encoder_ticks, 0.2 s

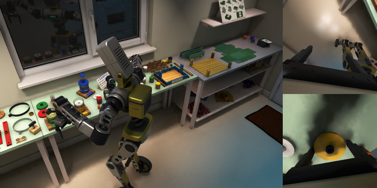R joints 73 68 -106 120 -112 67 -56, 328 -281 15, 0 0 -100, -92 -38 0, 104. L joints 52 121 -29 126 -59 99 -162, 222 413 335, 0 0 -100, 0 -100 0, 110. Torso joints 411. Base. Camera -498 1076 1307, 29 -73 -62, -93 -38 1
2884,2825,847,3413,777,2810,1416,104,2637,3426,1715,3483,1376,3174,201,110,411,0,0,2048

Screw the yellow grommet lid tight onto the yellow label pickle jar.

2884,2825,847,3412,777,2810,1416,82,2637,3426,1715,3483,1376,3174,201,110,411,0,0,2048
